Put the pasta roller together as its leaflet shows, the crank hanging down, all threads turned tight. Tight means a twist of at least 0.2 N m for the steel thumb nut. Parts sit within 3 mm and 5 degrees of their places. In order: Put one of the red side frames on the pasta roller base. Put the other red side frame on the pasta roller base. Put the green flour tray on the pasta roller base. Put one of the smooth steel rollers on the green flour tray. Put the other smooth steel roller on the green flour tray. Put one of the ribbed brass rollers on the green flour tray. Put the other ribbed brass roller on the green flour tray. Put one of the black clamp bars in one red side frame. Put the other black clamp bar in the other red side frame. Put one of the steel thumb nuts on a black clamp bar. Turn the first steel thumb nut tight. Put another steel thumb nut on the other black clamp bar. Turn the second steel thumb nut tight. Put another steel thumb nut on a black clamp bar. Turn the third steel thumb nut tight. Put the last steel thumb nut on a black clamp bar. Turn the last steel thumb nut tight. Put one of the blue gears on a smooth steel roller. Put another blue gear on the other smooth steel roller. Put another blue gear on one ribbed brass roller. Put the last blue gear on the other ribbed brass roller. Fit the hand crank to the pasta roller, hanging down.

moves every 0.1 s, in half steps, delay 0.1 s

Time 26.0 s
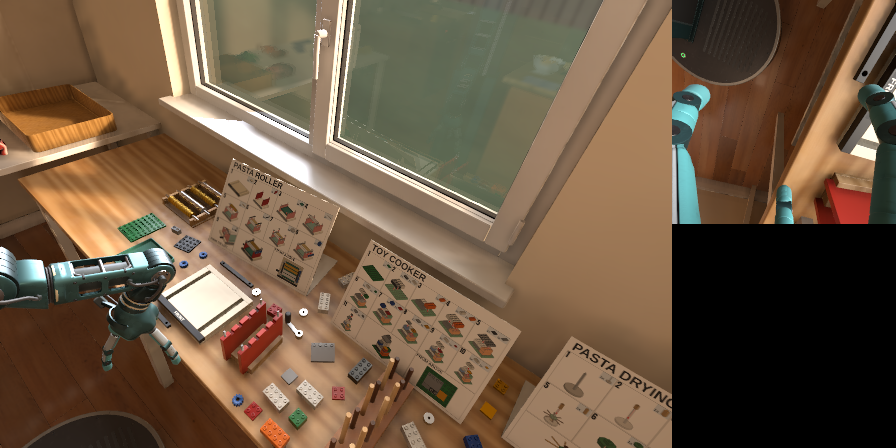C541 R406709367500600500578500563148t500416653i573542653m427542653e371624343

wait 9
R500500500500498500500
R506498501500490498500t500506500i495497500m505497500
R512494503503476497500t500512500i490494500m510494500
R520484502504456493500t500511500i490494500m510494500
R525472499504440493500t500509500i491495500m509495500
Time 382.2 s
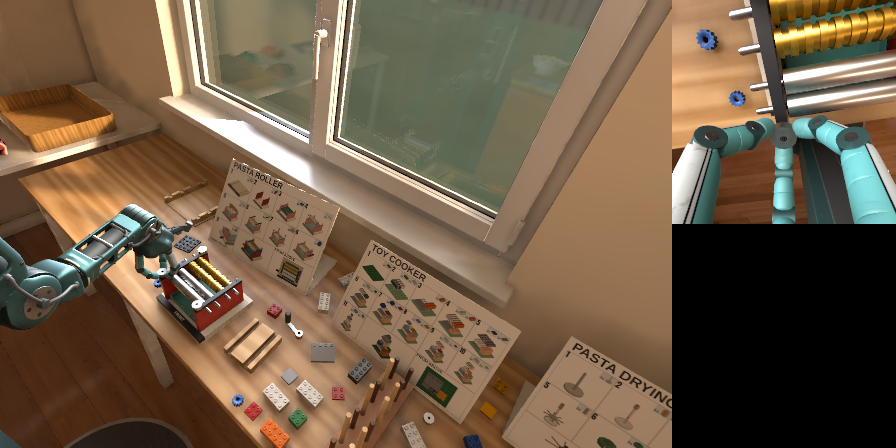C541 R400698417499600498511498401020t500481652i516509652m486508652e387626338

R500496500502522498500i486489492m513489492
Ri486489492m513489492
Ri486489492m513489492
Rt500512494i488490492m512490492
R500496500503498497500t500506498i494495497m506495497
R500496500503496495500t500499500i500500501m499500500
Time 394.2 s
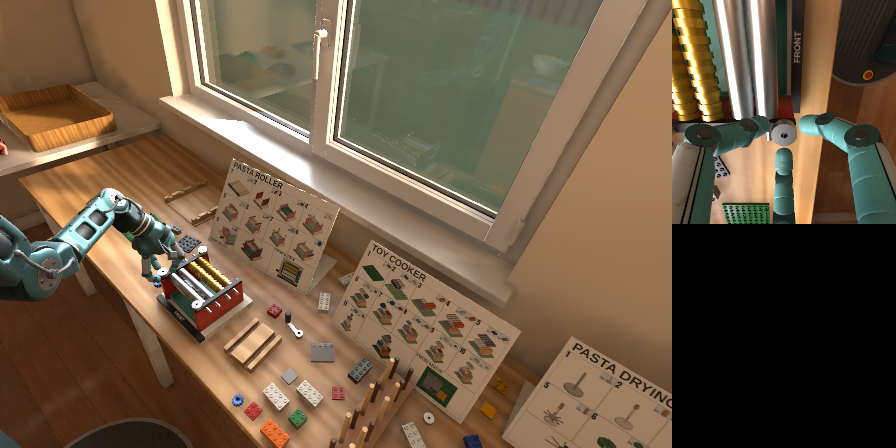C541 R400698418500600499415499448033t500475652i522513652m479512653e384625343

R500500498502406500500
R502500500502416500500
R503500503502444500500
hold
hold
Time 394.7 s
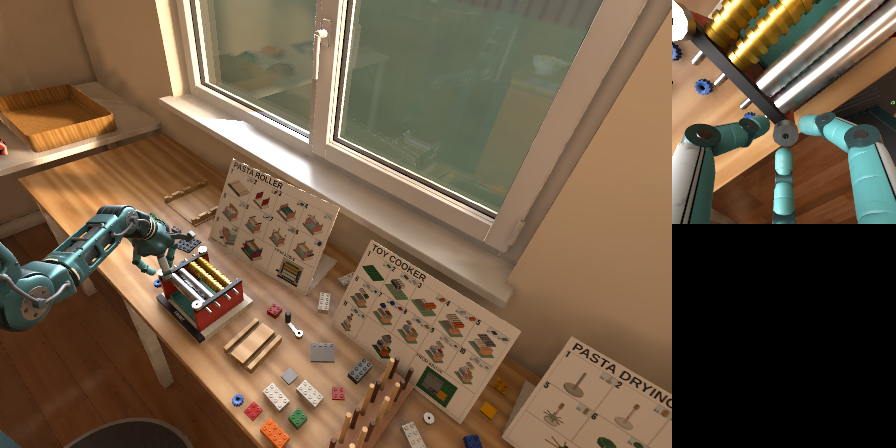C541 R400697418500600500469500405033t500475652i522513652m479512653e385626337

hold
R499502496498502500500t500504500i497498500m504498500
R497504493498504500500i496498500
R499504496500506500500t500504500i496498500m505497500
R500502500500512500500t500504500i496498500m505497500
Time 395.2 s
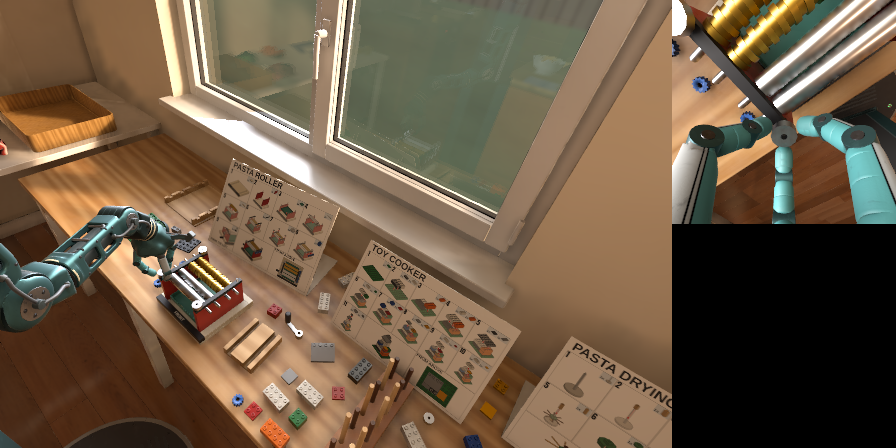C541 R400698417500600500467500406027t500478652i519511652m482511653e385627337

R500500500498536500500t500504500i496498500m505497500
R498500500500564500500t500499500i496498500m505497500
R498500500500586498500t500504498i495497498m506497497
R500500500500598500500t500513494i486492492m515491491
R502500502500608500500t500522489i478487485m523487484
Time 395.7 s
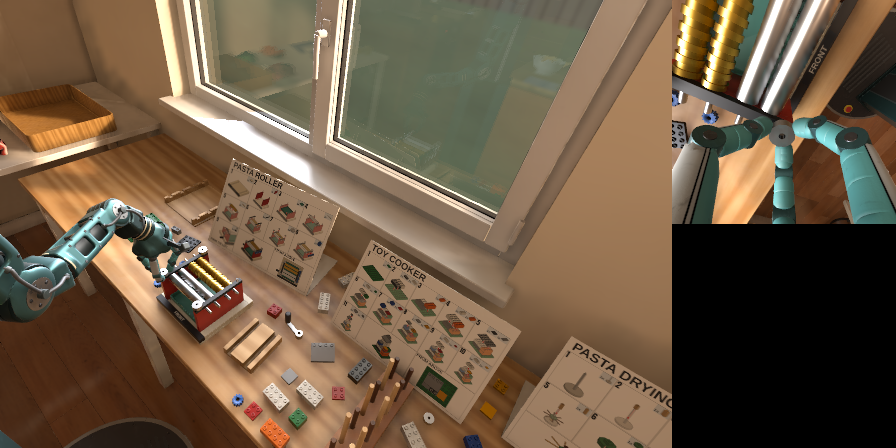C541 R400698417500600499418499442020t500479653i515509652m486508652e384626343

R502500502500614500500t500523488i477486484m524486483
R500500500500616498500i478487485m523486483
R500498500498616498500i478487485
R500498500498616500500i479487486m522486484
R500498498500616502500i479487486m522486484
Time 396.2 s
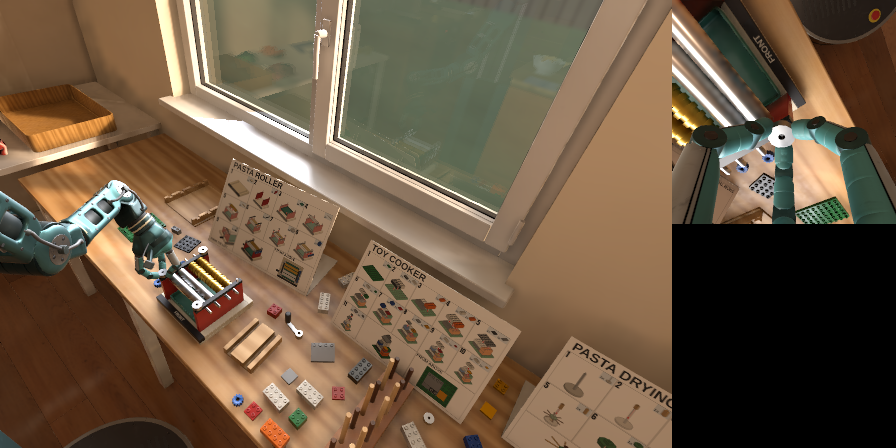C541 R400698418501600500406501534018t500480652i514508651m487507652e383621358

R499498496500616500500i479487486m522486484
R499498496498614500500i479486486m522485484
R499498496498590502500i480486486m522485484
R497498495500558502500i480486486m522485484
R497498495500542502500i480486486m522485484
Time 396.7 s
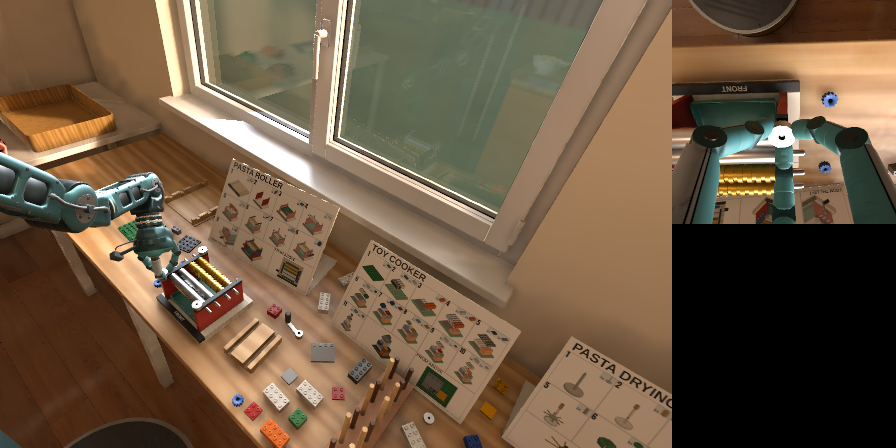C541 R401698418501600499473501596018t500480652i514508651m487508652e389611376

R497498495500538502500i480486486m522484484
R495498495500538500500i480486486m522484484
R495498495500538500500i480486486m522484484
R495498495502544502500i480486486m522484483
R495498497502554502500i480485486m522484483
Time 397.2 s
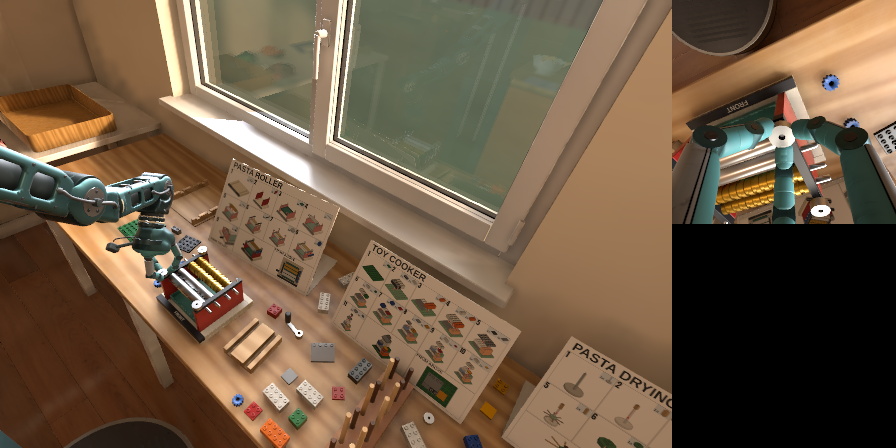C541 R401698418501600499510501599018t500480652i514508651m487508652e392608378

R495498497500558500500i480485486m522483484
R495498497500558500500i480485486m522483484
R495498497502546500500t500523488i480485487m522483484
R495498497502530500500i481485486m522483483
R498498498500494500500i480485486m521483483
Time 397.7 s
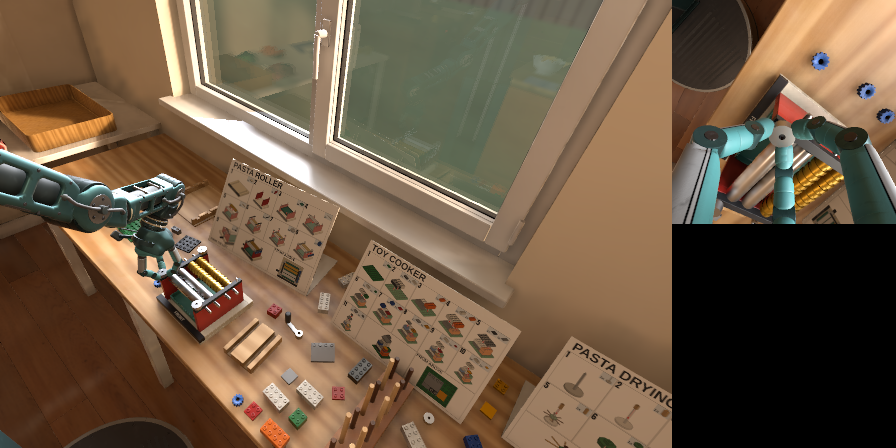C541 R401698417501600499556500583018t500481652i515508651m487508652e396610376

Rt500522488i480484486m521482483
Ri480484486m521482484
Ri480484486m521482484
Ri481484486m521482484
R497498497502500500500t500526485i477482482m525480479
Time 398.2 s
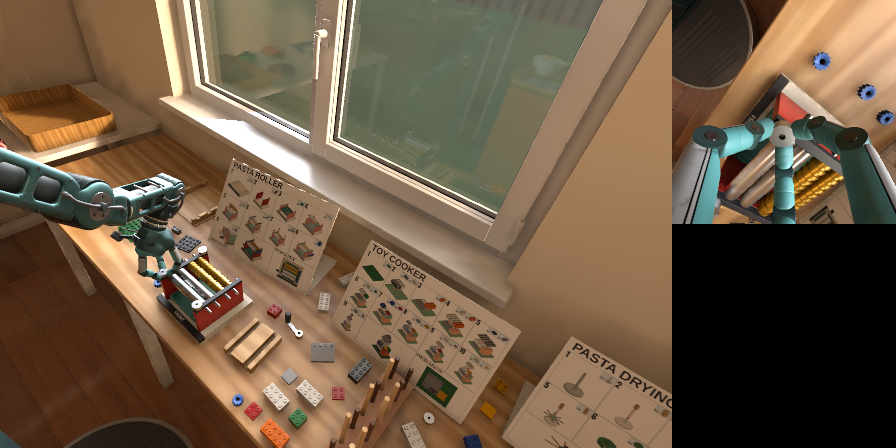C541 R401698417501600498550501586018t500481652i515508651m487508652e396609377

R497498497503508503500t500528483i474481479m528479476
R497498497505516503500t500529482i473480478m528478475
R497498497504520501500i473480478m528478475
R494498499502518500500t500528483i473480479m528478476
R494498499502510500500i473480479m528478476
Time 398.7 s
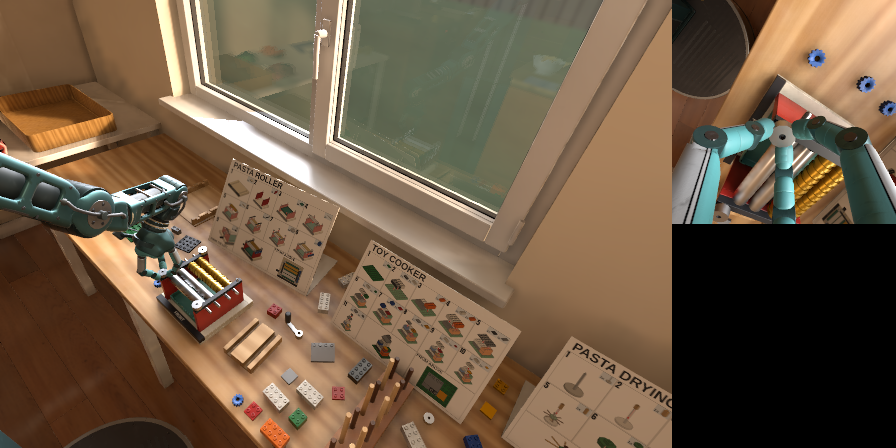C541 R401698417500600500561500579017t500481652i514508651m487508652e396611374

R496498499502504500500i473480479m528478476
Ri474480479m528478476
Ri474480479m528478476
R496498499502502500500i474480479m528478476
R496498499502510500500i474480479m528478476
R496498499502518500500i474480479m528478476
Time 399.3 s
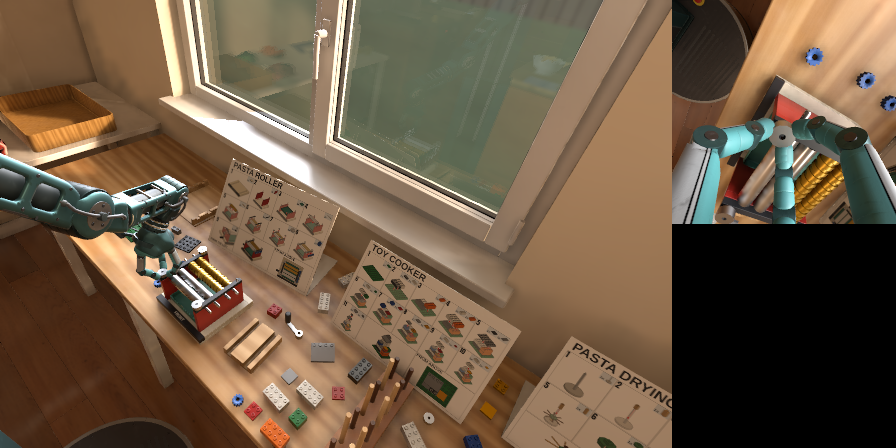C541 R401698417500600500564500577017t500481652i514508651m487508652e397611374

R494498499502522500500i474480479m528478476
R494498499502520500500i474480479m527478476
Ri474480479m528478476
Ri474480479m528478476
R496498499502502500500i474480479m527478476
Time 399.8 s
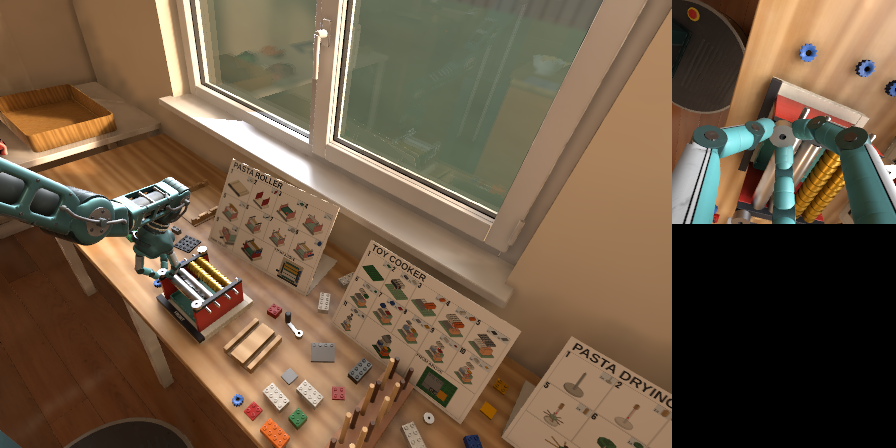C541 R401698417500600500574500568018t500481652i515508651m487508652e397612372

Ri474480479m527478476
R496498499502502500500i474480479m527478476
R496498499502510500500i474480479m527478476
R496498499502516500500i474480479m527478476
R496498499502520500500i475480479m527478476
